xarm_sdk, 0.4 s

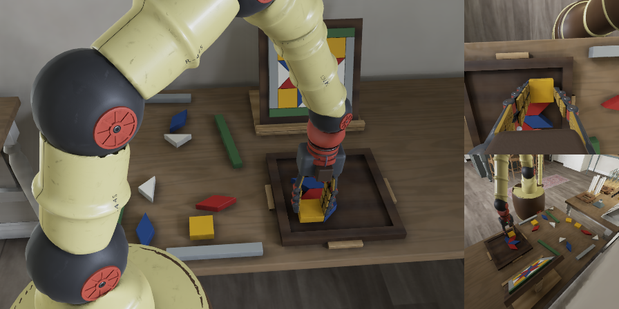R 343 -418 53, 0 1 -100, 0 100 1, 54. Base. Camera -317 -177 870, 72 -6 -70, -8 -100 0
arm.set_servo_cartesian([342.9, -417.9, 53.1, 179.6, 0.0, 179.9])
arm.set_gripper_position(350)
base.move(0.0, 0.0, 0.0)

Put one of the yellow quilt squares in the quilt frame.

arm.set_servo_cartesian([343.3, -418.0, 52.2, 179.5, -0.1, 179.9])
arm.set_gripper_position(447)
base.move(0.0, -0.1, 0.0)
